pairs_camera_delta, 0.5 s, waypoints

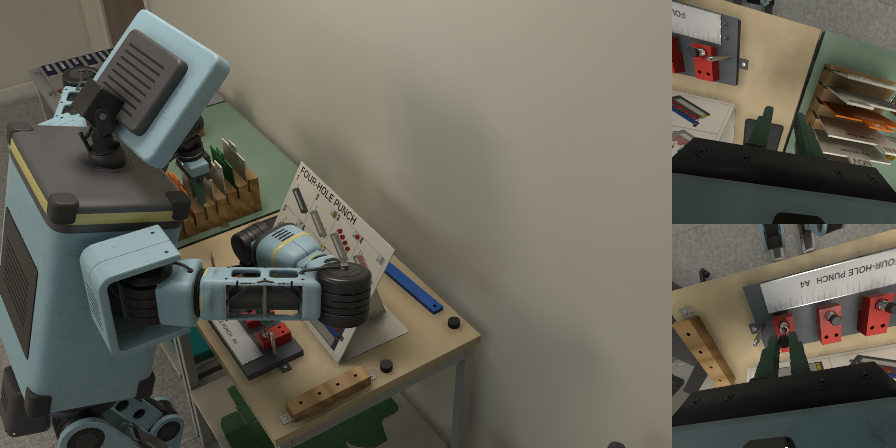R -161 205 1689, 4 80 60, -52 -50 69, 15. L -351 -72 1953, 5 80 60, -52 -50 70, 31. Base. Camera 1280, -4 -80 -60

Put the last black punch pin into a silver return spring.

R: position x=+1 y=+22 z=+16 grip=-15 | L: position x=+0 y=+0 z=+0 | base forward=+0 left=+0 turn_left=+0.0
